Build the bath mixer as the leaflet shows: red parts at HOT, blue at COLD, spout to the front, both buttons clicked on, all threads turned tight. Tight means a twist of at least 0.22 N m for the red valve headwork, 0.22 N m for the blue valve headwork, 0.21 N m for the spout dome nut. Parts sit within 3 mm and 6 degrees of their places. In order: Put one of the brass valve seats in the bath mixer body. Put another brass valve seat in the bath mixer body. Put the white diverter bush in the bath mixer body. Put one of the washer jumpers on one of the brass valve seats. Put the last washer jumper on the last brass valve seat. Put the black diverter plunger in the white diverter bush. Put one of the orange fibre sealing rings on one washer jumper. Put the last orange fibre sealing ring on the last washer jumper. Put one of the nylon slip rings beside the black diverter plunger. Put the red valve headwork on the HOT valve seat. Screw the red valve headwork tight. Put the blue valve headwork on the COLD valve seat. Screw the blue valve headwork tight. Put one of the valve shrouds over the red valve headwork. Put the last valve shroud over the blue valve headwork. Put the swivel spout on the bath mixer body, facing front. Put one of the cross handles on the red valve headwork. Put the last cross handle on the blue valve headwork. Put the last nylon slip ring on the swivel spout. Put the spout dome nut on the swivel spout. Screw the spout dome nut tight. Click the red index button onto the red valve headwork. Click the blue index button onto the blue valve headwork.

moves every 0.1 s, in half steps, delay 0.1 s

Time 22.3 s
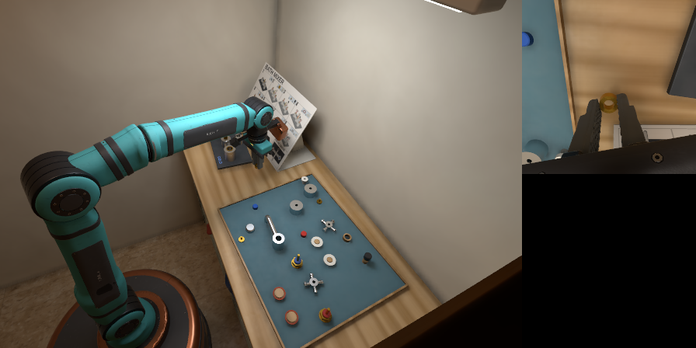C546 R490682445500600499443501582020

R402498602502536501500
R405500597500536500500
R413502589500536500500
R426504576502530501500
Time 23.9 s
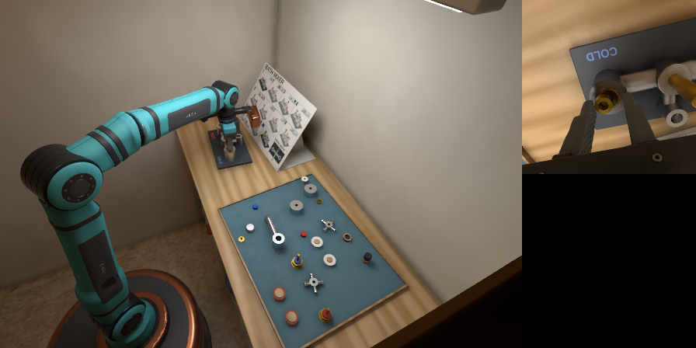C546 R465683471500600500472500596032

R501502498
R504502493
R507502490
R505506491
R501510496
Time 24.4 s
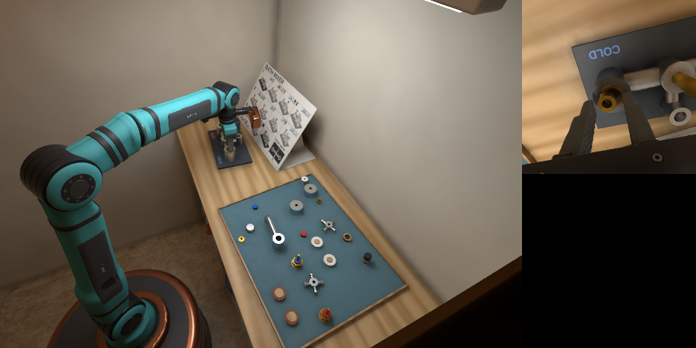C546 R467684469500600500472500596032

R498510499
R498508501
hold
R499502502500500500478
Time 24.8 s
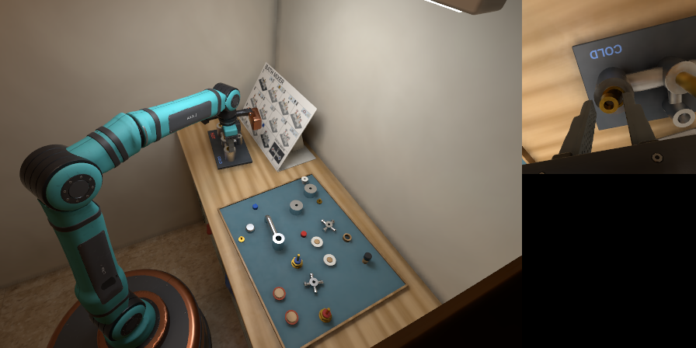C546 R466685469500600500472500596032

hold
hold
R498502499
hold
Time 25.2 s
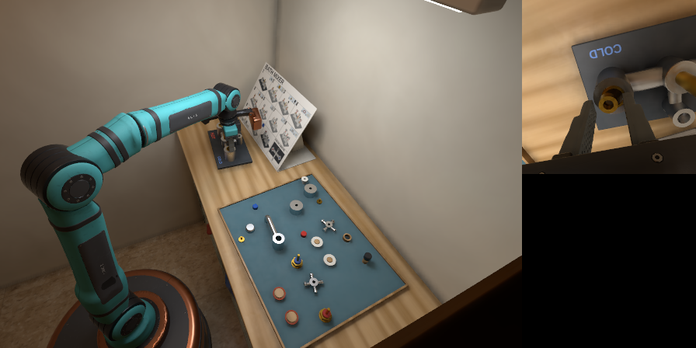C546 R467685469500600500472500596032

hold
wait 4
R498498501
R498494501
R494492507
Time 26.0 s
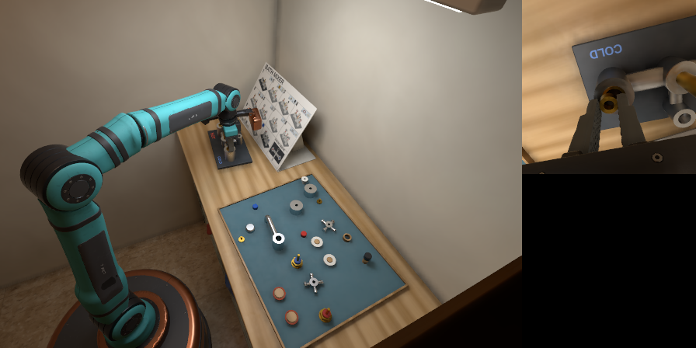C546 R467685469500600500472500596020

R491494510
R491498510
hold
hold
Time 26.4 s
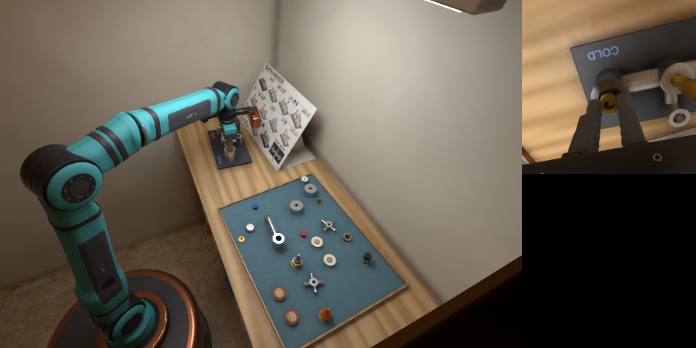C546 R466684471500600500472500596020

R498500501
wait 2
R498504501
R498508501
R498510501
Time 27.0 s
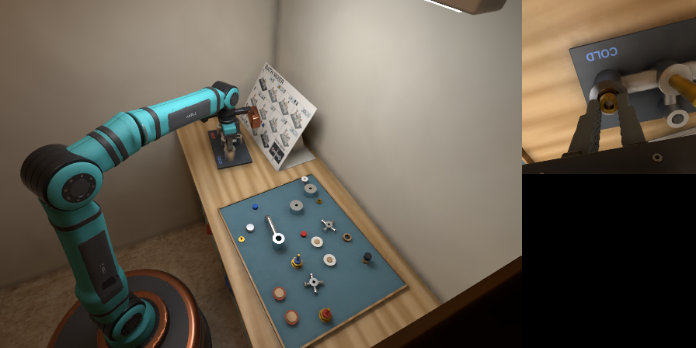C546 R465684471500600500472500596020

R498510501
hold
hold
hold
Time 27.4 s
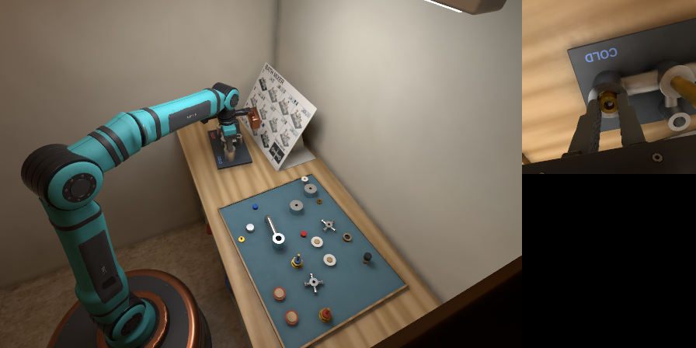C546 R465686471500600500472500596020

R498502499
R498504499500500500511
R498506499
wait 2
R500498500500502500500
